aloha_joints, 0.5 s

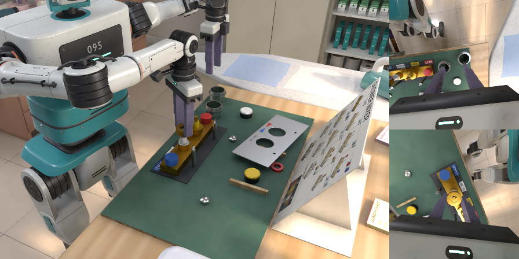R joints 99 -8 -92 87 -80 87 -153, 347 121 115, 0 -1 -100, -92 38 0, 44. L joints 123 103 -96 134 104 -113 46, 245 407 171, 0 0 -100, -20 98 0, 56. Torso joints 392. Base. Camera 944 -594 762, -50 65 -57, 79 62 0
[2.141, 1.799, -1.676, 2.346, 1.813, -1.975, 0.809, 0.44, 1.735, -0.139, -1.607, 1.514, -1.404, 1.527, -2.676, 0.34, 0.392, 0.000, 0.000, 0.000]

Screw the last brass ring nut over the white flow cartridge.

[2.142, 1.798, -1.674, 2.345, 1.816, -1.978, 0.810, 0.44, 1.687, -0.142, -1.680, 1.528, -1.449, 1.455, -2.666, 0.27, 0.391, 0.000, 0.000, 0.000]
